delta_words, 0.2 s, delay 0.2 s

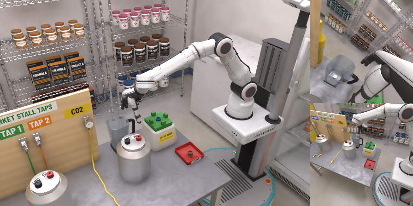R -134 881 1212, 1 100 0, -55 0 84, 136, tips 21 -16 175, 34 148 177, 9 149 178, -14 57 94, -30 56 84. Base. Camera 1120, 0 56 83, 100 0 0

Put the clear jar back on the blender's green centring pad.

R left 66 down 9 near 23 tipleft 1t500500500i500500500m500500500r500500499l500500500 B500500500
